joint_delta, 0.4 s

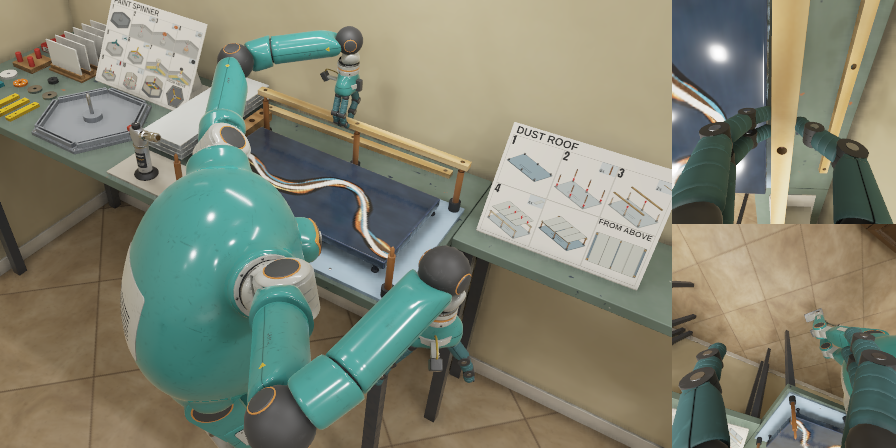R joints 107 134 -66 127 -57 107 45, 216 -442 1136, 0 0 -100, -93 37 0, 126, tips 0 -75 146, 12 74 147, -12 74 147. L joints 74 95 -48 91 -79 97 55, 451 472 1035, 1 -2 -100, 80 60 0, 20, tips 0 19 145, 12 -19 146, -12 -19 146. Torso joints 460. Base. Camera -172 -975 2000, 29 70 -65, 93 -36 3

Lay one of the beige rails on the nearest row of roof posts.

Ri500500500m500499500 L493501499503500492500485t500482492i500515494m500515495 B500500500
